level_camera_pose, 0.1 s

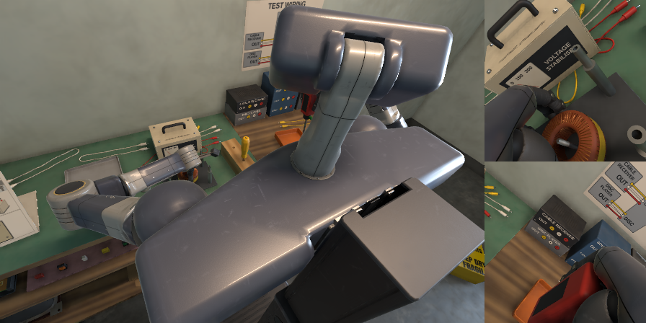R 278 469 743, 0 100 0, -49 0 87, 36, tips 16 13 124, 21 64 126, 4 64 127, -13 54 121, -28 56 109. L -162 748 610, 0 100 0, 44 0 -90, 72, tips 14 -1 125, 23 -88 126, 6 -88 125, -10 -43 56, -22 -42 51. Base. Camera 789, 6 73 68, 100 -8 0
R570617436500600500451500587036t500500500i500500500m500500500r500500500l500500500 L459687402500600500544500410072t500500500i500500500m500500500r500500500l500500500 B500500500

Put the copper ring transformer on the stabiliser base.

R570617436500600500451500587021t502536491i498477491m501487495 L460689402500600500544500410057t501462496i499518499m501518497r500501500l501500500
